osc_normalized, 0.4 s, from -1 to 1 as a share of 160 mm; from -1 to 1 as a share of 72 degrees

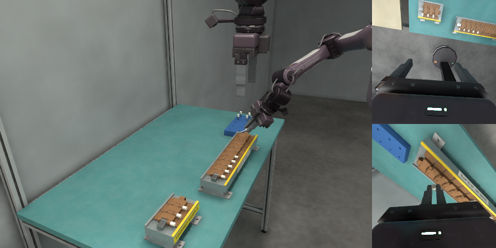R 525 -225 137, 58 -10 -81, -51 72 -46, 10. L 438 265 481, 0 0 -100, 0 -100 0, 110. Base. Camera 293 945 684, 38 -83 -41, -92 -40 -3

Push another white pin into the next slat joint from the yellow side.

[-0.234, 0.562, 0.006, 0.343, -0.126, -0.348, 1.00, 0.000, 0.004, -0.001, 0.000, 0.000, 0.000, -1.00, 0.000, 0.000, 0.000]
